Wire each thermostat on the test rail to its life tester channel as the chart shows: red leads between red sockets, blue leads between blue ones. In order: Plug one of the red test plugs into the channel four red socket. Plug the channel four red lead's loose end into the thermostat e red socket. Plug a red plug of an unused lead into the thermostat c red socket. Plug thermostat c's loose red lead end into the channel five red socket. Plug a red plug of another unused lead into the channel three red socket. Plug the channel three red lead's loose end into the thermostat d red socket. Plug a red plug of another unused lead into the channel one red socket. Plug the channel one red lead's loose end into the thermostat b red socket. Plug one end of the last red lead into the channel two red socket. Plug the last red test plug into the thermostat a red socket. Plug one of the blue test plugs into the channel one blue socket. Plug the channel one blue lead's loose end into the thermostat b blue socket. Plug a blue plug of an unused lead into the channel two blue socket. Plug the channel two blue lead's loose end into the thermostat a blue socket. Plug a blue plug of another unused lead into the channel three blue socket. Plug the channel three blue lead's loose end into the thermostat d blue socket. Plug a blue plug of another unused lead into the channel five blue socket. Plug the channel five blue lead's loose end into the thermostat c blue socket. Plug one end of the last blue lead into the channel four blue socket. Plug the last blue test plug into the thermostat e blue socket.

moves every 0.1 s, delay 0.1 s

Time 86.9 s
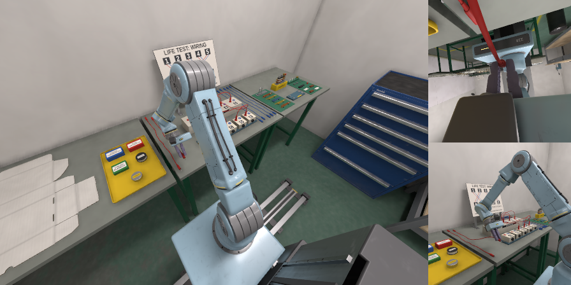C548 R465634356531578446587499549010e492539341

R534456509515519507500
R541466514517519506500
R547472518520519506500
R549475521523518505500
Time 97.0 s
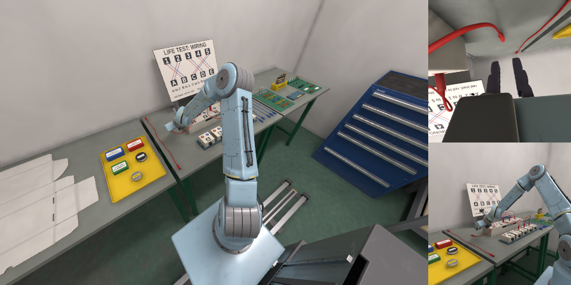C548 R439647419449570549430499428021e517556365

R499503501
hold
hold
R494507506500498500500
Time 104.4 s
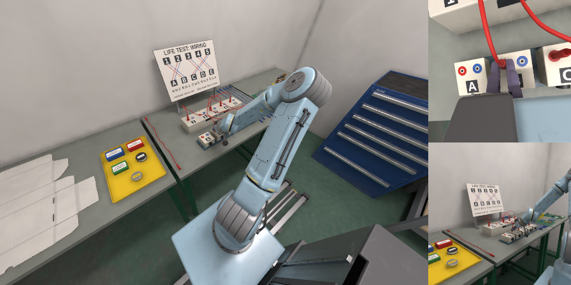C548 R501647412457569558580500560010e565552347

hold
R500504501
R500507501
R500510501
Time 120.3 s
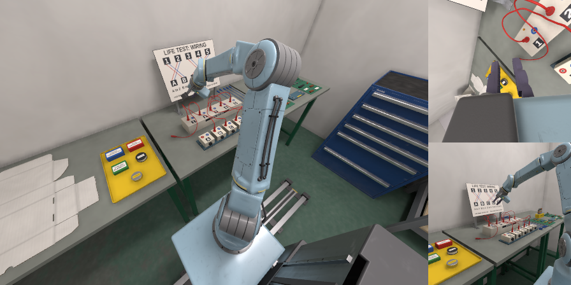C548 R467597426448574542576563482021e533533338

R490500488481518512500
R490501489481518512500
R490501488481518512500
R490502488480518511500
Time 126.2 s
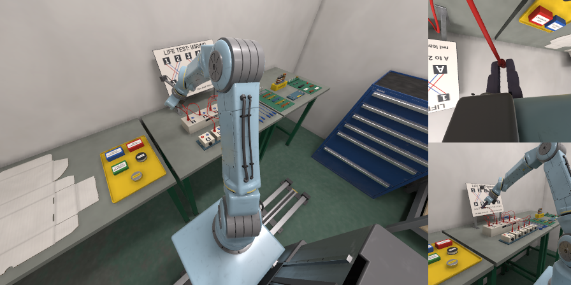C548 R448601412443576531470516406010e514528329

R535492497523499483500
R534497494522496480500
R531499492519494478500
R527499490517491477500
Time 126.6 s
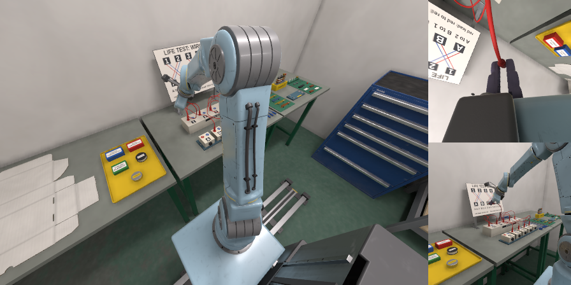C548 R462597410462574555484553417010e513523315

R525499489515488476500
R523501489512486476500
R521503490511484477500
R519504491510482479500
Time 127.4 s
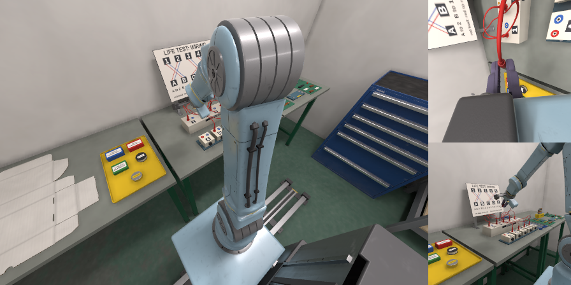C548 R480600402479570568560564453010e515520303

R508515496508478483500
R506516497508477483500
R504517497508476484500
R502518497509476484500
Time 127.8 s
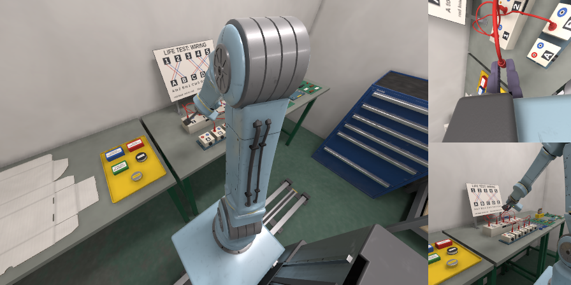C548 R483607400473567569587548487010e516520306

R501518498509476485500
R500520498510476485500
R501522500510476486500
R499523500510477487500
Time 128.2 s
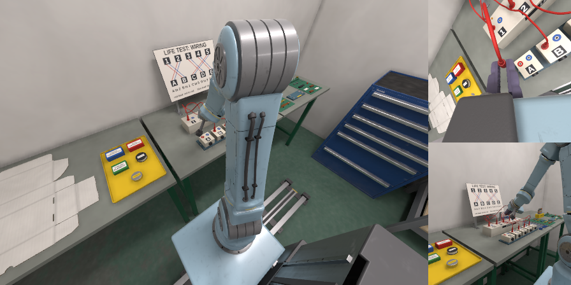C548 R484616399463565566593525526010e515522314

R499524499510479488500
R499526499508482490500
R500527500506486493500
R500529500504492496500
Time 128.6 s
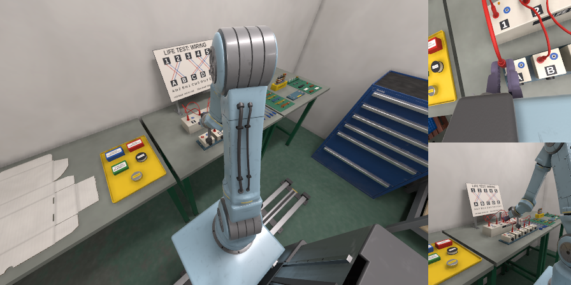C548 R483627399455564562583505555010e512526325

R500530499
R500525500
R500518500
R500509500
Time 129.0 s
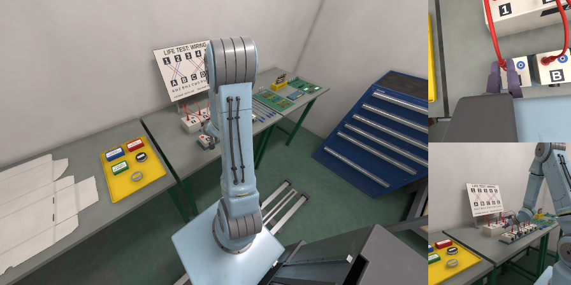C548 R483638399453563562581501559010e509532335

hold
hold
hold
R501505500
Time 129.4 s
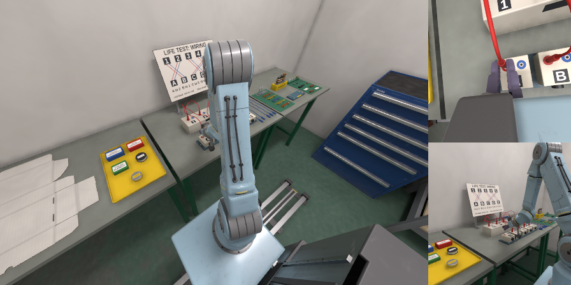C548 R483640399453563562581501559010e509532336

R501510500
R501511500500500501500
R500509500
R500508500
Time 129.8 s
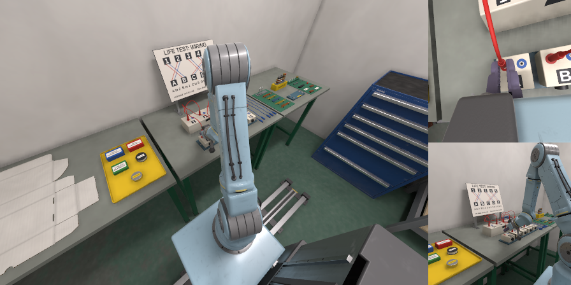C548 R484644399453563562581502559010e508535341

R500508500
R500507500
R500507500
R500506500
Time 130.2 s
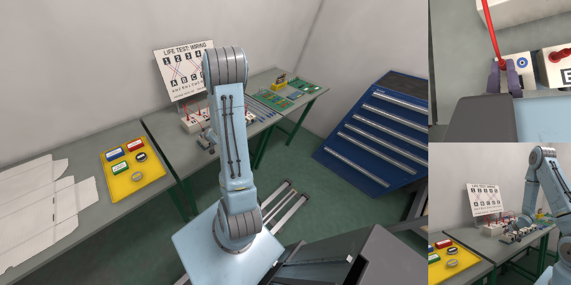C548 R484647399453562562581502559010e507537344

hold
hold
R500504500
R500507500
R500510500
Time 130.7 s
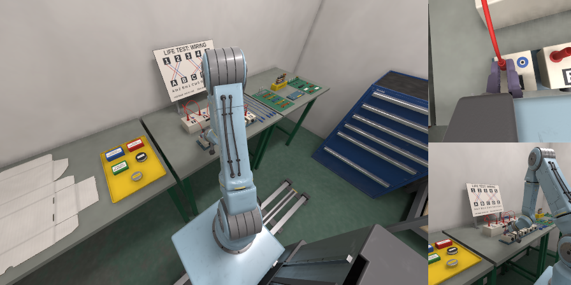C548 R484647400453562563581502559010e507538345

R500512500
hold
R500506500
R500503500
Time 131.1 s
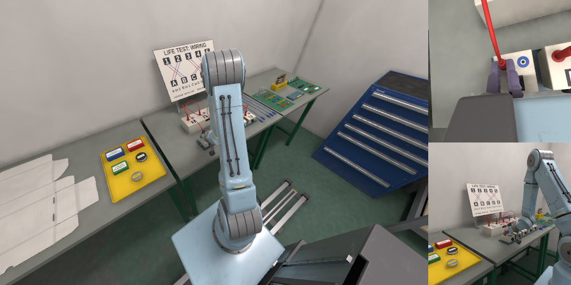C548 R484649400452561563580501559010e507539346

R500500500
R500499500
hold
hold
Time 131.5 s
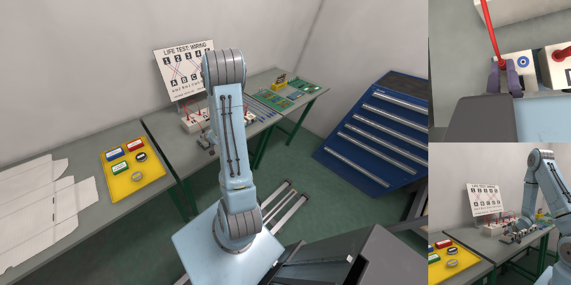C548 R484648399453563562581502559010e507538345

R500499500500500500510
hold
hold
hold
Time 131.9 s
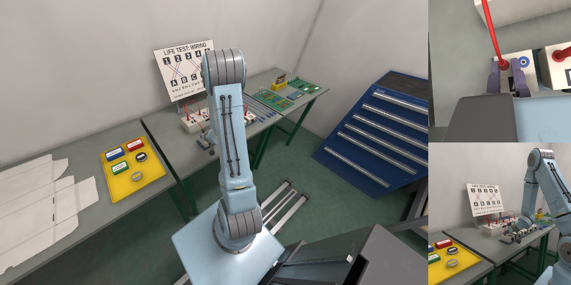C548 R483648399453563562581502559021e507538345

R501496498
R503489494
R504480491
R504471491
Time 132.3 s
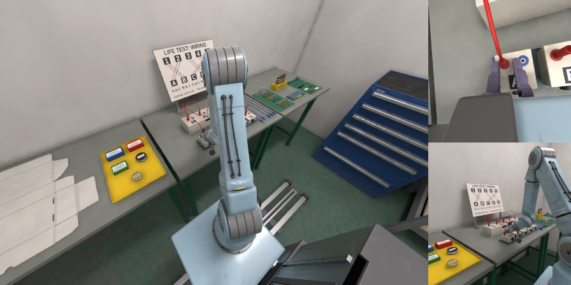C548 R484645398453563562581502559021e509534340

R504462492
R503454495
R502449497
R501448499
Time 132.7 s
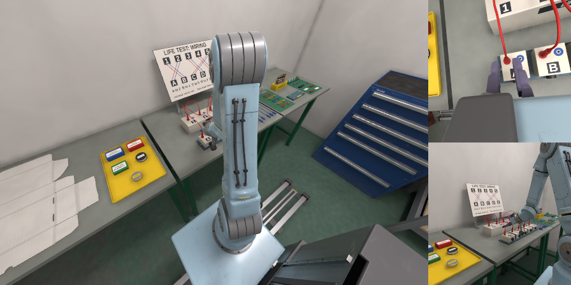C548 R486627395453563562581502559021e515524319

R500451500
R500453500500500499500
R500458500
R500465500
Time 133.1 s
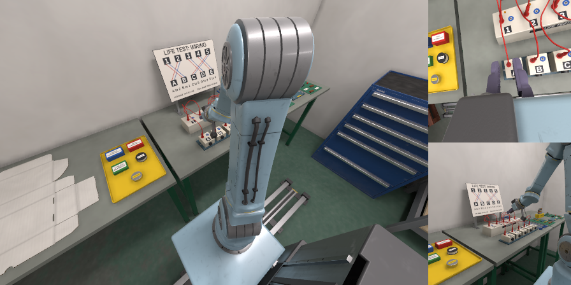C548 R486606394454563563581501559021e519519301

R499473500
R499486500
hold
R500501501
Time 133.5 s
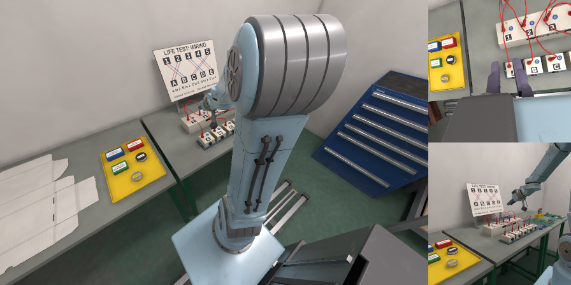C548 R486596394454563562581501559021e519518296

R500500500
hold
B500499500
B500496500
B500490500
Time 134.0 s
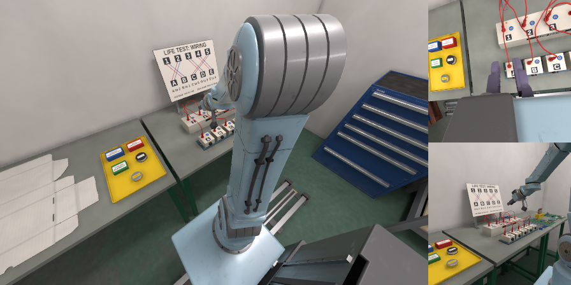C548 R486596394454563562581501559021e520518296

B500484500
B500478500
B500472500
B500466500
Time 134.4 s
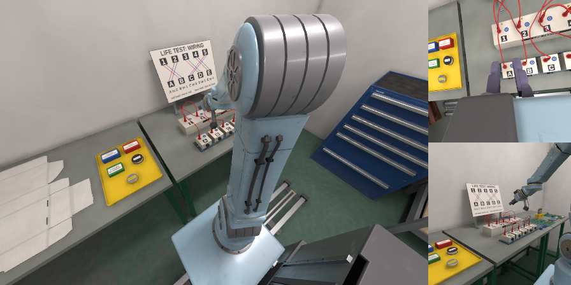C548 R486596394454563562581501559021e521518297

B500460500
B500456500
B500452500
B500447500
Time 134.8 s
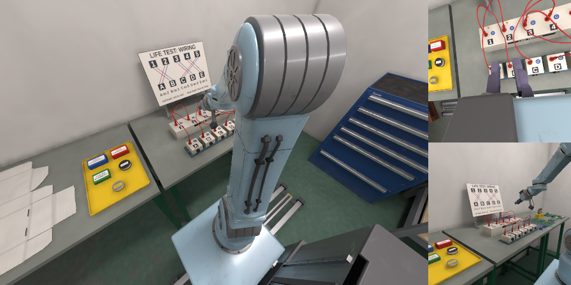C548 R486596394454563562581501559021e522518298

B500443500
B500441500
B500437500
B500434500
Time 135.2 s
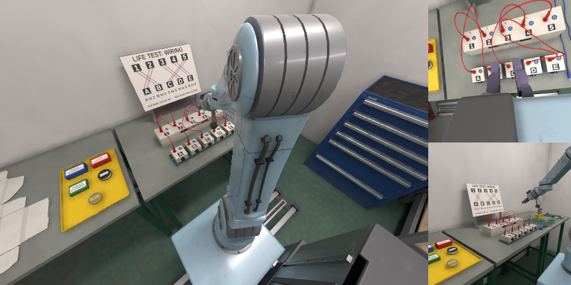C548 R486596394454563562581501559021e522518298

B499431500
B499432500
B500430500
B500430500
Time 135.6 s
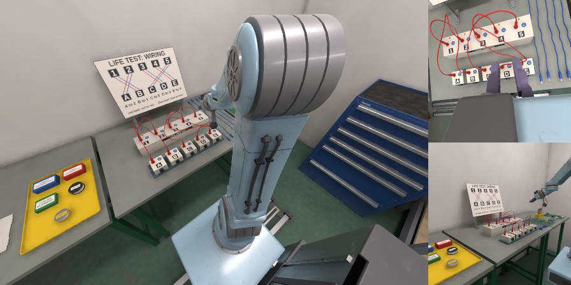C548 R486596394453563562581501559021e522518298

B500430500
B500432500
B500434500
B500434500
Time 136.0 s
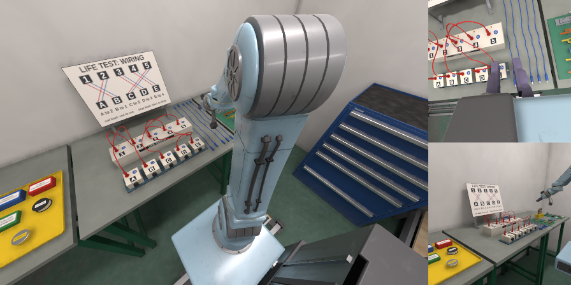C548 R486596394454563562581501559021e522518298

B500436500
B500439501
B500444501
B500447500
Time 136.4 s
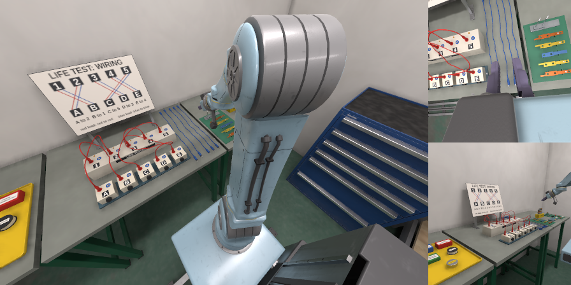C548 R486596394453563562581501559021e522518298

B500451499
B500456500
B499461500
B499466500
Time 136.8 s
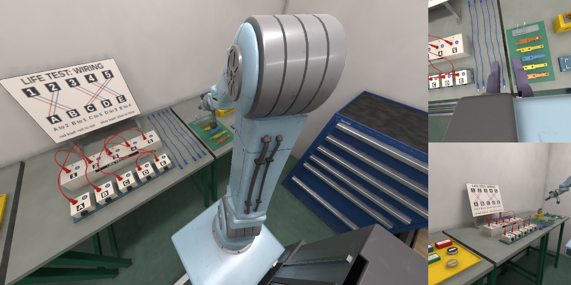C548 R486596394453563562581501559021e521518297

B501472500
B501477500
B499483500
B499489500
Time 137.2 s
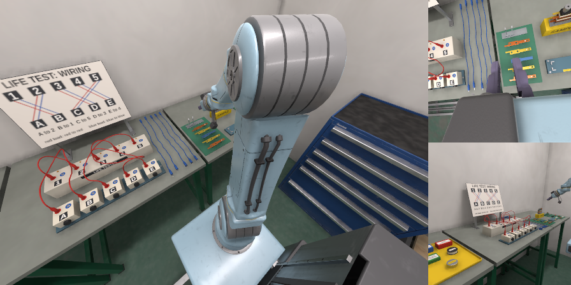C548 R486596394453563562581501559021e520518296

hold
hold
hold
hold
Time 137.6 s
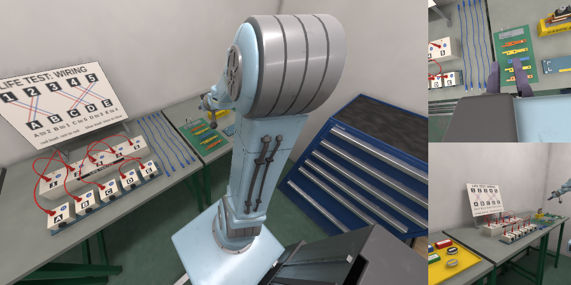C548 R486596394453563562581501559021e519518296

hold
R489500495500502500500
R477500491500505500500
R469500488499509500500
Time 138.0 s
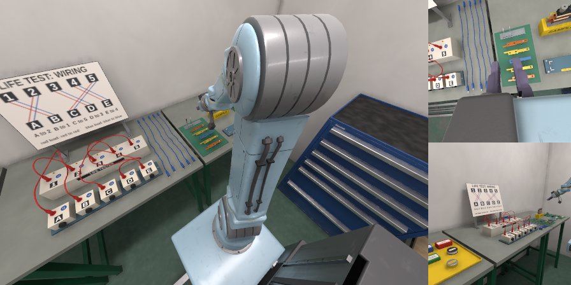C548 R481596393456563564583501556021e519518294

R466500487498512500500
R461500484497515501500
R455501481494518502500
R457501482492518502500
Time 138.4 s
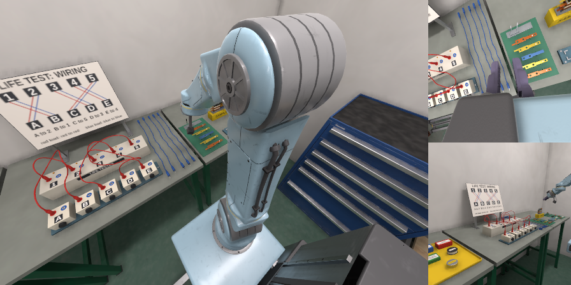C548 R464596385470566569593506536021e516518293

R465502485490513501500
R470502486489509501500
R471502487488507501500
R468506485484505499500
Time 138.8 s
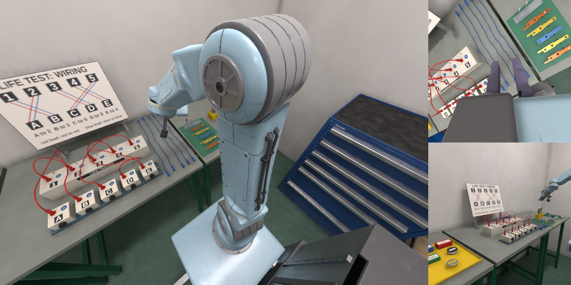C548 R449597379479576561598512518021e511519298

R464511482477501497500
R466517482473496495500
R473522484473492493500
R484526489474490492500e485517548
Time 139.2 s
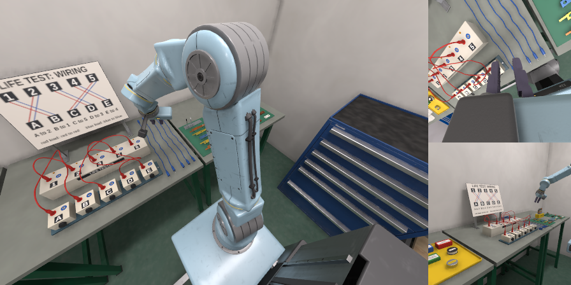C548 R435604371484595528598511518021e504523312

R492529493474489491500
R499529496475489490500
R502528496476489489500
R503528496477488488500
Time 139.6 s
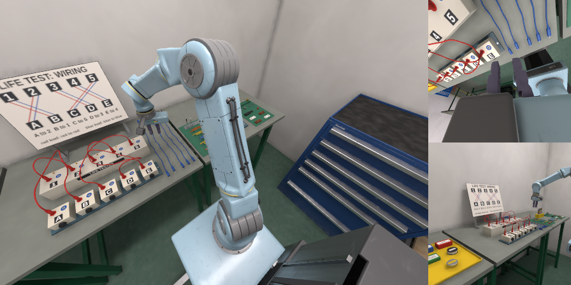C548 R433616368498599489595506531021e497533333

R504528497477487487500
R504529497477487487500
R504531497478488486500
R504532496479489486500
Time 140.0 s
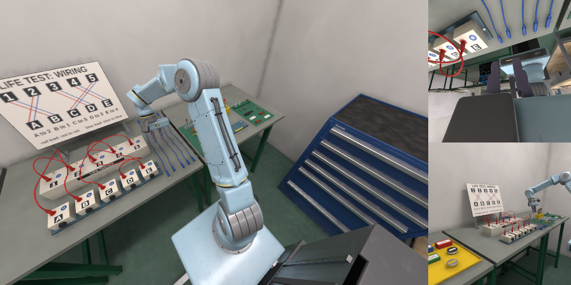C548 R435629366522588458588501547021e487549350

R504532496481490487500
R506531494486492490500e483535521
R508531490491494494500
R509526489495497497500
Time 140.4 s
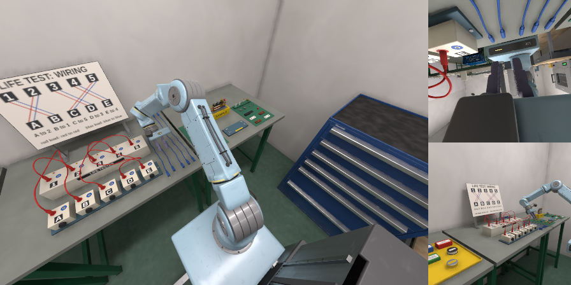C548 R438643363540572444581500558021e479564360

R508520490
R504512494
hold
R500501499
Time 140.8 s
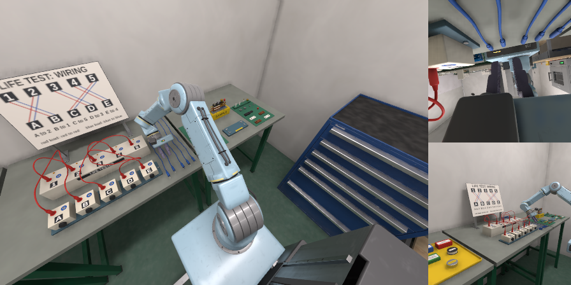C548 R440649361542571443581500559021e479566361

R500500500
R500500500
R504505495
R509512488
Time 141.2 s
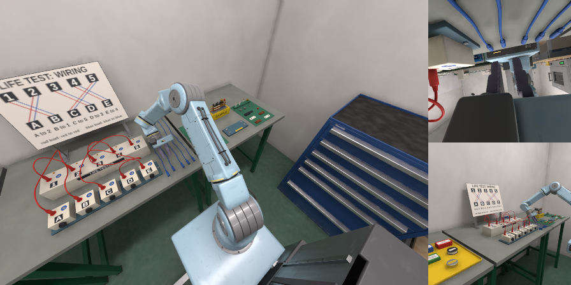C548 R440650360542571443581500559021e479566361

R512516484500501500500
R513517484501502500500
R511517486
R508515489
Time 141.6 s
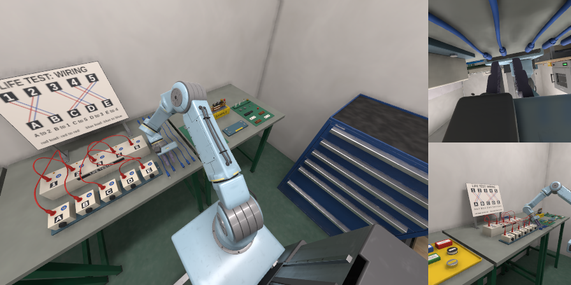C548 R445657353541571443582499557021e481565362

R505513492
R504510495
R502505498
hold
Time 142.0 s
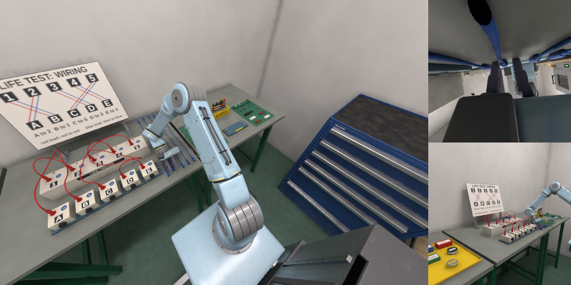C548 R447661351540571443582499557021e480567362

R500501499500500500479
hold
hold
hold
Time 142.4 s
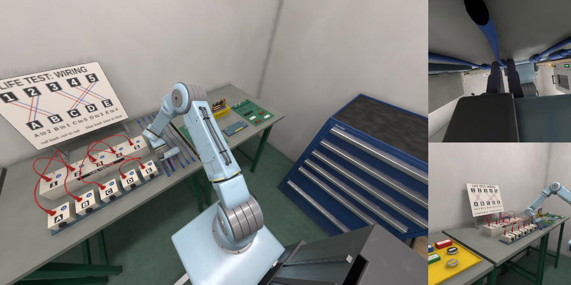C548 R447661351540571443582499557011e480567362

hold
hold
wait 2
R501488499e505494498
R502474498e509484493
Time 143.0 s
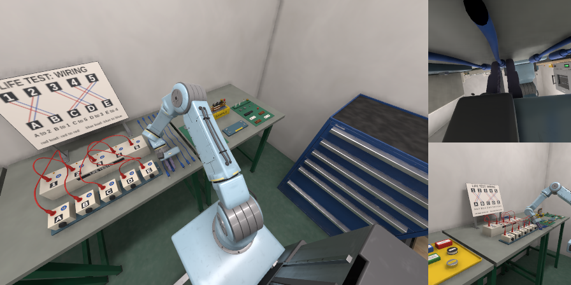C548 R447659350541571443582499557010e482565362

R507463492e513473486
R512459485e517467481
R519457477
R525455470
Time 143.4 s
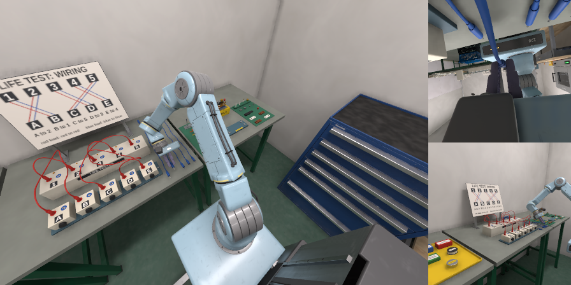C548 R453642344540572443582499557010e489551353

R528455466
R527457467
R521454469
R510453475
